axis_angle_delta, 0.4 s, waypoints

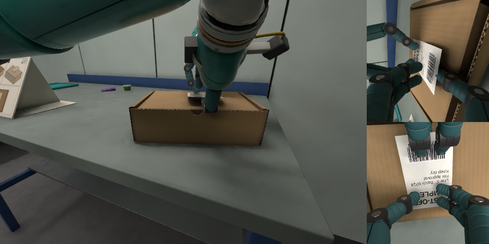R 581 -25 94, -14 8 -99, 2 100 8, 25, tips 0 -21 145, 12 21 147, -12 21 147. L 500 -20 101, 82 5 -57, -57 -5 -82, 19, tips 0 20 146, 12 -16 147, -12 -16 147. Base. Head 4 22. Camera 196 5 157, 92 6 -38, 6 -100 0

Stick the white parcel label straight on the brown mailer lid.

right position: 0.1 0.1 -1.0; rotation: 0.97 0.18 0.18 0.7; gripper: 3.1; thumb: 0.0 -0.6 0.2; index: 0.0 0.0 0.0; middle: 0.0 0.0 0.0
left position: -2.1 -0.2 0.3; rotation: 0.26 0.88 -0.40 0.4; gripper: 1.7; thumb: 0.0 -0.2 -0.1; index: 0.0 0.0 0.0; middle: 0.0 0.0 0.0
base: 0.0 0.0 0.0
head: -0.1 -0.1
